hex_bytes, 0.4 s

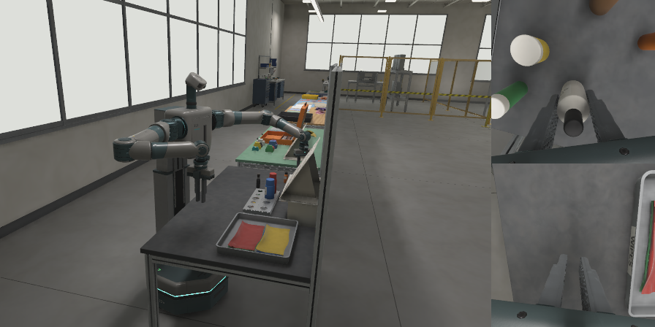R -202 674 1590, -1 100 0, 91 1 -41, 20. L 432 774 2400, 0 100 0, -98 0 -19, 43. Base. Camera 832, 1 29 96, 100 -3 0

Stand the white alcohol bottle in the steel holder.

800800800800800800D7A7FC7F4779800800800B53800800800
